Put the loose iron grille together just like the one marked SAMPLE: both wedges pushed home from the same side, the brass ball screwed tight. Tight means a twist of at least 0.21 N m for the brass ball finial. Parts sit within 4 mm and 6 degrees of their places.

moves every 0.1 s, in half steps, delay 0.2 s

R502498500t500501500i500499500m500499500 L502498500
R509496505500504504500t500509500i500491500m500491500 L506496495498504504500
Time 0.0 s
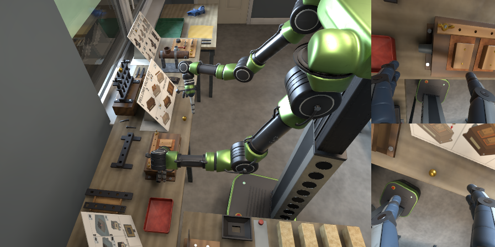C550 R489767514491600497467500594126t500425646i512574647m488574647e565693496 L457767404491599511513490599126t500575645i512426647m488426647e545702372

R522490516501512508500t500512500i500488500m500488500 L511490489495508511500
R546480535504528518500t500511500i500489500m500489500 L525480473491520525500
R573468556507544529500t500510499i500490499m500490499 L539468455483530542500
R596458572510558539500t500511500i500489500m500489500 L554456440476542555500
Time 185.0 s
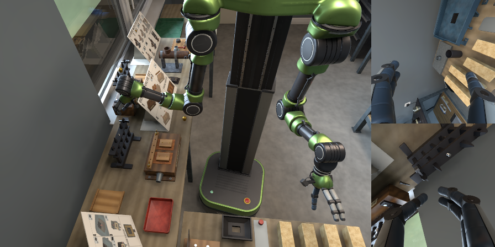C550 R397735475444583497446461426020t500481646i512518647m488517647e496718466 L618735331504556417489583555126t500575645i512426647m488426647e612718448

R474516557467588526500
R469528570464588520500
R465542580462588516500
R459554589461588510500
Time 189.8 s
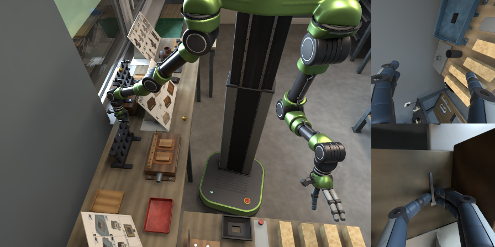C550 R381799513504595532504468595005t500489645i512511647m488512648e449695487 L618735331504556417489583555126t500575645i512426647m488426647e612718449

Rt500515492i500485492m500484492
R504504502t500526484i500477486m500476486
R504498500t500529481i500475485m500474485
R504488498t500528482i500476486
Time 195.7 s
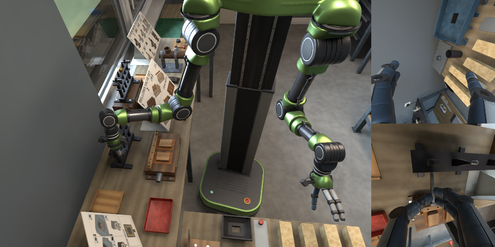C550 R404755425506596528502472596000t500492643i512508646m488509647e480714456 L618735331504556417489583555126t500575645i512426647m488426647e612718449

R489496505
R488498503
R488498503
R490498503
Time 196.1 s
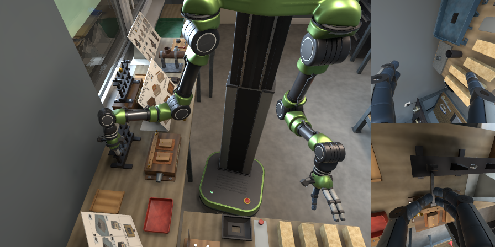C550 R402755425506596527502473596000t500492643i512508646m488509647e479714456 L618735331504556417489583555126t500575645i512426647m488426647e612718449

R494498503
R496498502
Rm500472483
hold
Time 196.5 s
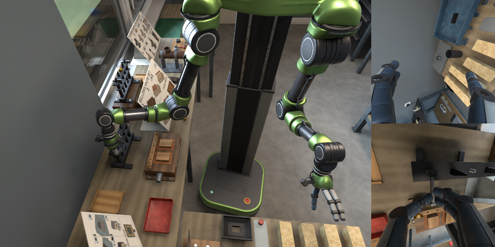C550 R400755426506596527502473596000t500492643i512508646m488509647e477713455 L618735331504556417489583555126t500575645i512426647m488426647e612718449

hold
R500498502
R496498502
R490500503
R486500504
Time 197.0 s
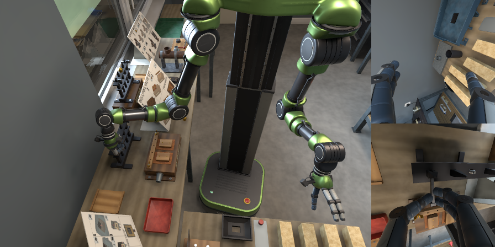C550 R399755426506596527502473596000t500491643i512508646m488509647e476713455 L618735331504556417489583555126t500575645i512426647m488426647e612718449

R484500504
R486500504
R490500503
R494498503
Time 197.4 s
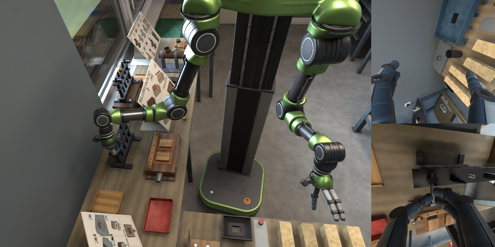C550 R396755426506596527502473596000t500491643i512508646m488509647e474712455 L618735331504556417489583555126t500575645i512426647m488426647e612718449

hold
R500498502
hold
hold
Rt500513494i500487494m500485493
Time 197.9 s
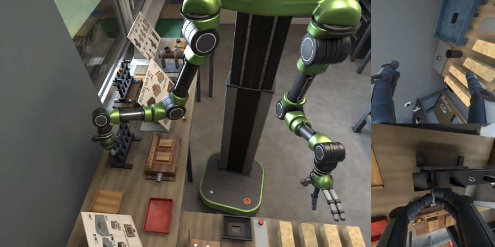C550 R395755426506596527502473596000t500491643i512508646m488509647e473712455 L618735331504556417489583555126t500575645i512426647m488426647e612718449

Rt500501500i500499500m500499500
Rt500499500i500501500m500501500
Rt500498500i500503500m500503500
Rt500497499i500504499m500503499
Rt500494500i500507500m500506499
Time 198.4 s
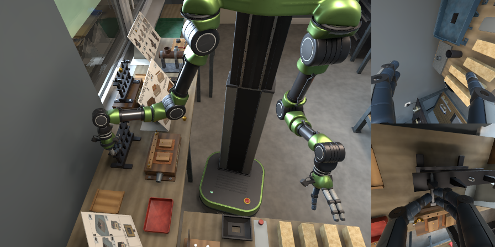C550 R395755426506596527502473596003t500489644i512509647m488511647e473712455 L618735331504556417489583555126t500575645i512426647m488426647e612718449

Rt500493501
Rt500496502
R506498501
R516498500t500500501i500501500
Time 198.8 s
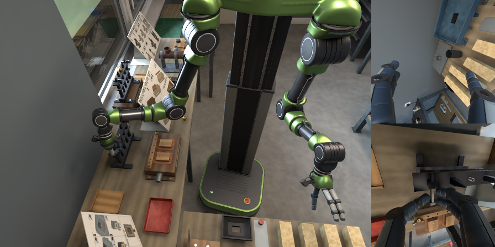C550 R395755426506596527502473596014t500484644i512515646m488515646e473712455 L618735331504556417489583555126t500575645i512426647m488426647e612718449

R532498497
R546498495t500499500
R553498492
R549500489
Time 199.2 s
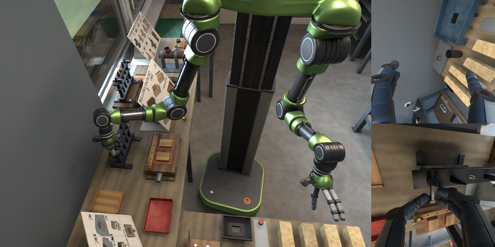C550 R397755426506596527502473596018t500482645i512517646m488517646e475712455 L618735331504556417489583555126t500575645i512426647m488426647e612718449

R538504484
R522508479
R508506479
R498504484
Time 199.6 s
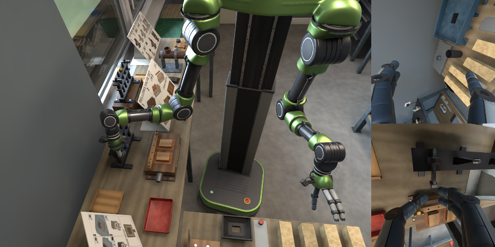C550 R405756424506596527502473596018t500482645i512517646m488517646e481715456 L618735331504556417489583555126t500575645i512426647m488426647e612718449

R495502492
hold
hold
hold
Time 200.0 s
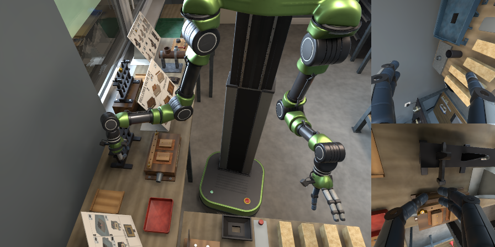C550 R406757421506596527502473596019t500482645i512517646m488517646e481714455 L618735331504556417489583555126t500575645i512426647m488426647e612718449

R500498502
R496498502
R492498505
R489498505
R487498506
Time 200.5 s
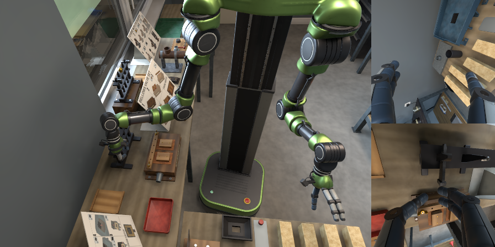C550 R405757421506596527502473596019t500482645i512517646m488517646e481714455 L618735331504556417489583555126t500575645i512426647m488426647e612718449

R486498504
R486498504
R486498504
R486498504
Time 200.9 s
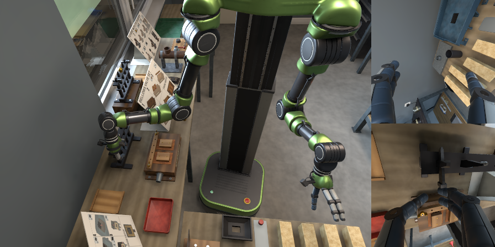C550 R403757421506596527502473596019t500482645i512517646m488517646e479714455 L618735331504556417489583555126t500575645i512426647m488426647e612718449

R488498503
R490498503
R492498503
hold
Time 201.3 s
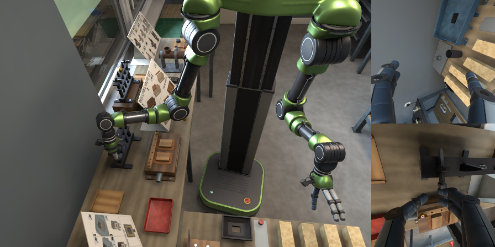C550 R400757422506596527502473596019t500482645i512517646m488517646e477713454 L618735331504556417489583555126t500575645i512426647m488426647e612718449

hold
R504498502
R510498499
R520498498i500501501
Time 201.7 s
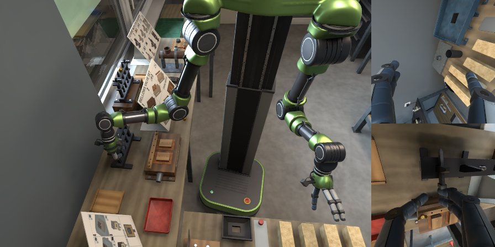C550 R399757422506596527502473596018t500482645i512517646m488517646e476713454 L619735331504556417489583555126t500575645i512426647m488426647e612718449

R526494497
R528480499
R524466499
R518460500i500499499
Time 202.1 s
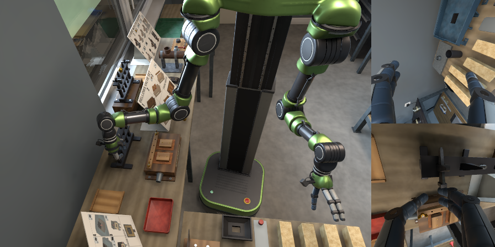C550 R402757421506596527502473596019t500482645i512518647m488517646e478713454 L618735331504556417489583555126t500575645i512426647m488426647e612718449

R512464501
R508476501
hold
hold
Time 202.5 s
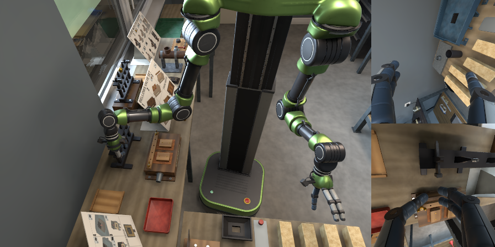C550 R405751421505596527502473596019t500482645i512517647m488517646e480714455 L618735331504556417489583555126t500575645i512426647m488426647e612718449

hold
R505492508498498504500t500496500i500505500m500505500
R510486515497492512500t500489500i500512500m500511500
R520476534493482527500
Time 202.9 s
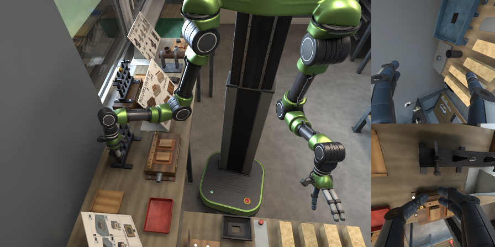C550 R405750421506596527502473596019t500481645i512517646m488517646e480714454 L618735331504556417489583555126t500575645i512426647m488426647e612718449

R532468553488470540500
R546460571484460554500
R557456582481452564500
R564454588482448572500
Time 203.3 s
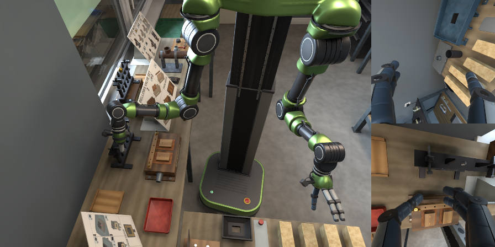C550 R408746427486597521494478597040t500471645i512528646m488528646e489717459 L618735331504556417489583555126t500575645i512426647m488426647e612718449

R566452585484448572500
R563454576487454568500
R557458562491460561500
R541470544495472547500
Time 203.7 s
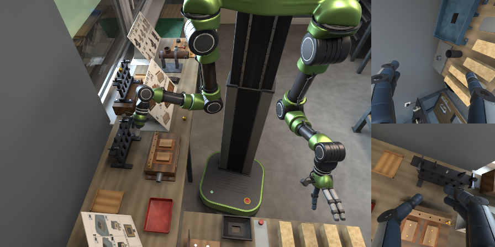C550 R418737442444583499472482594041t500471645i512528646m488528646e520718468 L619735331504556417489583555126t500575645i512426647m488426647e612718449

R527482527497482530500
R512492515
hold
R500500504500500502500
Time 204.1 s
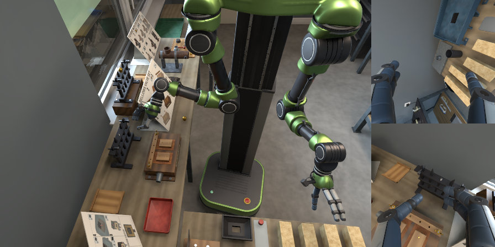C550 R424732448426565485462477590041t500471645i512528646m488528646e541713462 L619735331504556417489583555126t500575645i512426647m488426647e612718448

hold
hold
R500498502
R500488502e498492500 L500488502e500490500
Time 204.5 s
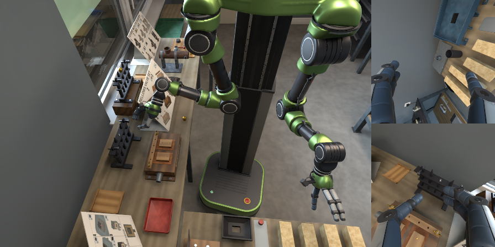C550 R425732449425564485462477589041t500471645i512528646m488528646e543712460 L618735331504556417489583555126t500575645i512426647m488426647e612718448

R500472502e498476500 L500472502e500474500
R500454502e498460500 L500454502e500460498
R500444502e496454500 L500442502e500452496
R500442502e496452500 L500440502e500450496
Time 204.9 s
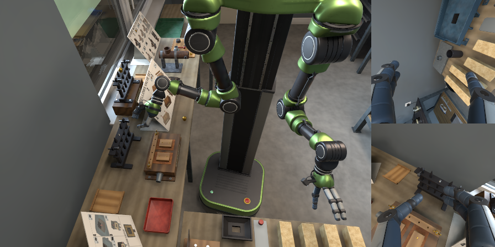C550 R425729449425564485462476589041t500471645i512528646m488528646e542711460 L618732331504556417489583555126t500575645i512426647m488426647e612716448

R500446502e496452500 L500444502e500450498
R500456502e500450500 L500456500e500450502
Re502460500 Le500460504
L500490502
